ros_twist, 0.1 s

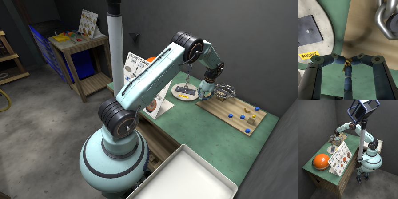R 421 421 50, -6 -1 -100, 49 -87 -3, 12, tips 0 -15 132, 11 6 131, -12 7 132. Base. Camera 144 -386 738, -7 75 -66, 100 9 -1

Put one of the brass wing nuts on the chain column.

twist: {linear: {x: -0.097, y: 0.196, z: 0.017}, angular: {x: -0.02, y: -0.02, z: -0.56}}
gripper: {position: 0.000}
thumb: {thumb_x: 0.000, thumb_y: 0.000, thumb_z: 0.000}
index: {index_x: 0.000, index_y: 0.000, index_z: 0.000}
middle: {middle_x: 0.009, middle_y: -0.001, middle_z: -0.010}
cmd_vel: {linear: {x: 0.000, y: 0.000}, angular: {z: 0.00}}
